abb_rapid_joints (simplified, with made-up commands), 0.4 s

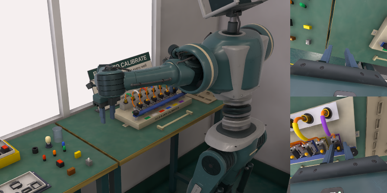R joints 66 40 -78 104 -109 90 -118, 438 -157 77, 1 0 -100, 0 -100 0, 29. L joints 110 78 -123 119 -93 76 -139, 365 358 126, 0 0 -100, 2 -100 0, 40. Torso joints 481. Base. Camera -692 1211 849, 64 -65 -42, -71 -70 0
T_ROB_R: MoveAbsJ [65.7,40.0,-78.4,104.1,-109.2,90.1,-118.0], v10, fine, tool0;
T_ROB_R: g_MoveTo 28.6;
T_ROB_L: MoveAbsJ [109.8,78.5,-122.9,119.0,-93.3,76.1,-139.1], v10, fine, tool0;
T_ROB_L: g_MoveTo 40.1;
Set_torso [480.5];
Set_base [0.0,0.0,0.0];

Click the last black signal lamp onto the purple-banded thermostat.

T_ROB_R: MoveAbsJ [69.5,42.8,-75.5,108.6,-104.4,94.8,-116.9], v150, fine, tool0;
T_ROB_L: MoveAbsJ [109.8,78.5,-122.9,119.1,-93.3,76.1,-139.1], v10, fine, tool0;
